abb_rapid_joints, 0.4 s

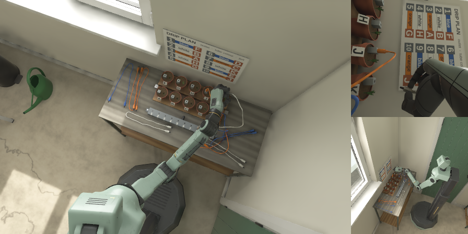R joints 24 20 102 30 -47 -82, 769 -230 224, 71 -53 -46, 69 64 34, 1, tips 23 40 129, 25 67 132, 8 54 76, -14 52 67. Torso joints 566. Base. Camera 231 -148 1519, 22 10 -97, 38 -92 0
MoveAbsJ [24.2,20.4,102.4,30.3,-47.4,-81.7], vmax, fine, tool0;
g_MoveTo 1.1;
Set_thumb [23.4,40.2,129.1];
Set_index [25.0,67.2,131.6];
Set_middle [8.3,53.7,75.9];
Set_ring [-13.6,52.2,66.9];
Set_torso [565.8];
Set_base [0.0,0.0,0.0];

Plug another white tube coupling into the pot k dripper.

MoveAbsJ [22.2,19.4,98.5,31.6,-47.0,-97.3], vmax, fine, tool0;
g_MoveTo 0.0;
Set_thumb [23.4,46.3,126.1];
Set_index [25.8,62.0,129.1];
Set_middle [8.3,53.7,75.8];
Set_ring [-13.6,52.2,67.8];
